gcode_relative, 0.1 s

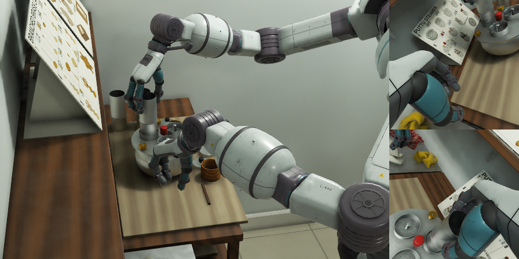R 795 -41 255, -1 0 -100, 59 80 0, 62, tips 22 16 153, 34 99 155, 9 99 154. L 660 304 206, 0 0 -100, -87 49 0, 33, tips 22 -31 153, 34 -84 155, 9 -84 154. Base. Camera 452 1608 1174, 10 -85 -52, -99 -12 1

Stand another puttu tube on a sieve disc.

T1 G91 G1 X0.0 Y0.0 Z0.0 A0.0 B0.0 C0.0 S66.4
T2 G91 G1 X0.0 Y0.0 Z0.0 A0.0 B0.0 C0.0 S32.5
